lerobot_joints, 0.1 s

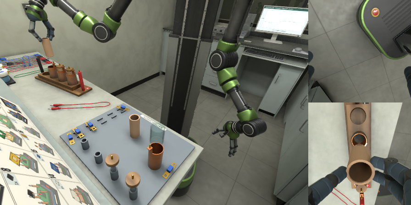R joints 78 29 97 40 -108 126, 261 -725 1118, -1 -1 -100, -100 8 1, 32, tips 0 -25 145, 12 23 147, -12 24 146. L joints 46 -11 69 -1 -106 -1, 168 320 672, -11 -10 -99, -69 -71 15, 126, tips 0 75 145, 12 -74 147, -12 -74 147. Torso joints 733. Base. Camera 890 140 1337, -78 -27 -56, -36 93 6
{"right_j1.pos": 78.0, "right_j2.pos": 29.2, "right_j3.pos": 97.3, "right_j4.pos": 40.0, "right_j5.pos": -107.7, "right_j6.pos": 125.7, "right_grip.pos": 25, "right_thumb_x.pos": 0.0, "right_thumb_y.pos": -24.9, "right_thumb_z.pos": 144.7, "right_index_x.pos": 11.5, "right_index_y.pos": 23.4, "right_index_z.pos": 146.6, "right_middle_x.pos": -11.5, "right_middle_y.pos": 23.9, "right_middle_z.pos": 146.3, "left_j1.pos": 46.4, "left_j2.pos": -11.4, "left_j3.pos": 68.9, "left_j4.pos": -1.1, "left_j5.pos": -106.0, "left_j6.pos": -0.6, "left_grip.pos": 100, "left_thumb_x.pos": 0.0, "left_thumb_y.pos": 75.2, "left_thumb_z.pos": 145.4, "left_index_x.pos": 11.5, "left_index_y.pos": -74.1, "left_index_z.pos": 146.5, "left_middle_x.pos": -11.5, "left_middle_y.pos": -74.1, "left_middle_z.pos": 146.5, "t1.pos": 732.5, "forward.pos": 0.0, "left.pos": 0.0, "turn_left.pos": 0.0}

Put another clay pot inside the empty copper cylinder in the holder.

{"right_j1.pos": 78.1, "right_j2.pos": 29.4, "right_j3.pos": 96.9, "right_j4.pos": 40.1, "right_j5.pos": -107.7, "right_j6.pos": 125.6, "right_grip.pos": 13, "right_thumb_x.pos": 0.0, "right_thumb_y.pos": -12.6, "right_thumb_z.pos": 140.9, "right_index_x.pos": 11.5, "right_index_y.pos": 12.6, "right_index_z.pos": 143.6, "right_middle_x.pos": -11.5, "right_middle_y.pos": 14.3, "right_middle_z.pos": 143.5, "left_j1.pos": 46.3, "left_j2.pos": -11.7, "left_j3.pos": 69.2, "left_j4.pos": -1.1, "left_j5.pos": -106.0, "left_j6.pos": -0.5, "left_grip.pos": 100, "left_thumb_x.pos": 0.0, "left_thumb_y.pos": 75.2, "left_thumb_z.pos": 145.4, "left_index_x.pos": 11.5, "left_index_y.pos": -74.1, "left_index_z.pos": 146.5, "left_middle_x.pos": -11.5, "left_middle_y.pos": -74.1, "left_middle_z.pos": 146.5, "t1.pos": 732.5, "forward.pos": 0.0, "left.pos": 0.1, "turn_left.pos": 0.0}
